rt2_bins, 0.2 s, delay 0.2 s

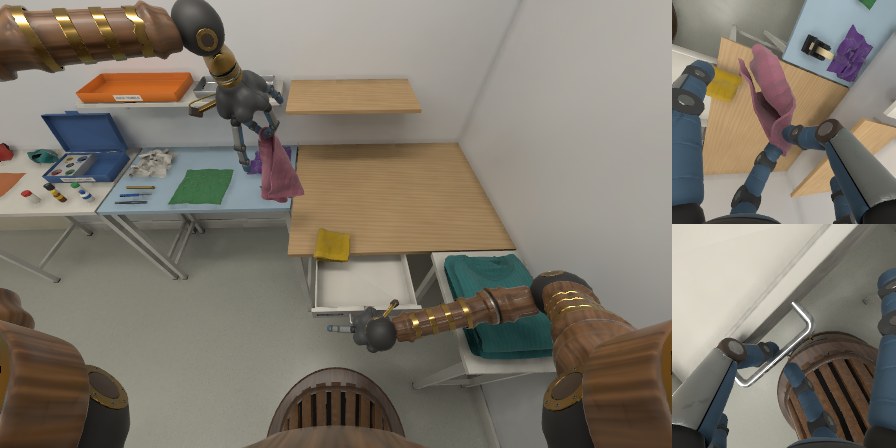R 367 -114 708, 31 1 -95, -95 -2 -31, 18, tips 0 -22 180, 136 0 166, -2 15 178, -135 0 166. L 743 203 1263, 36 -12 -93, 35 94 1, 0, tips 0 11 176, 116 0 177, 1 -9 175, -115 0 177. Base. Head 0 52. Camera 111 0 1657, 61 0 -79, 0 -100 0

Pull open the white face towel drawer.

0 127 129 129 128 128 128 241 128 127 128 128 128 128 128 130 128 128 128 128 128 128 128 128 128 128 254 128 128 128 128 128 128 128 128 128 128 128 128 128 128 128 128 128
